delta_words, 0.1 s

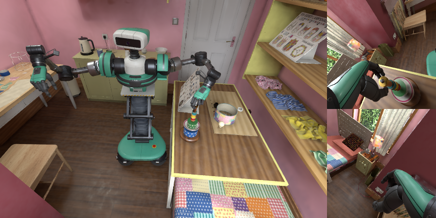R -597 496 719, 17 99 1, 12 -1 -99, 39, tips 15 10 125, 15 83 126, 6 44 74, -10 40 66, -21 39 59. L 236 628 797, 1 100 2, 72 -2 69, 32, tips 15 -24 124, 24 -71 125, 7 -71 125, -10 -43 56, -22 -42 51. Base. Camera 1705, 2 64 77, 100 -3 0

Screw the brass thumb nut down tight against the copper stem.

R right 0 open 1t500500500i500501500m500500500r500500500l501500500 L left 2 up 1 away 1 tipnear 1 ccw 29 open 3t500503500i500498500m500499500r500501501l500501501 B500500500
